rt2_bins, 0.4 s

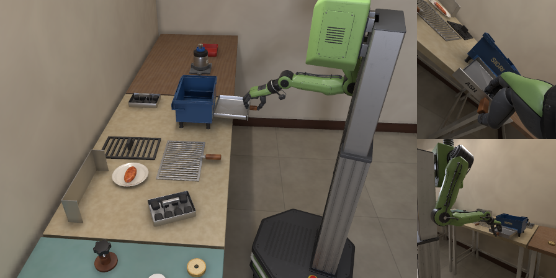R 370 -185 66, 23 -18 -95, 96 22 19, 38, tips 15 21 124, 25 74 125, 7 75 125, -10 43 55. Base. Camera -7 1310 945, 31 -76 -57, -93 -37 -1

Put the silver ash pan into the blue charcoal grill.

0 135 133 128 128 128 129 193 128 128 128 128 128 128 128 128 128 128 128 128 128 128 128
